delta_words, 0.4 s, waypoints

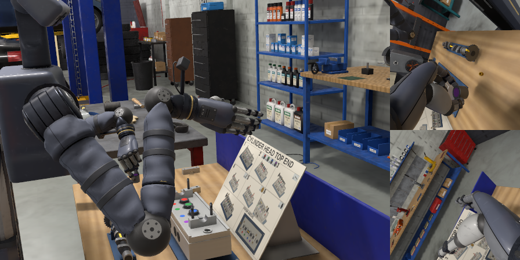R 102 233 1177, 58 16 80, 75 27 -60, 96, tips 15 -12 123, 21 106 124, 4 106 125, -13 107 122, -28 104 102. L -240 523 1543, 36 93 -4, 14 -1 99, 14, tips 15 -26 124, 16 -65 126, 7 -44 65, -9 -41 58, -21 -40 52. Base. Camera 1452, -1 23 97, 100 5 0

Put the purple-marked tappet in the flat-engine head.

R right 0 tipaway 0 L right 57 up 36 near 73 cw 10 close 14t502482495i502517494m500499498r499499499l500499500 B500500500
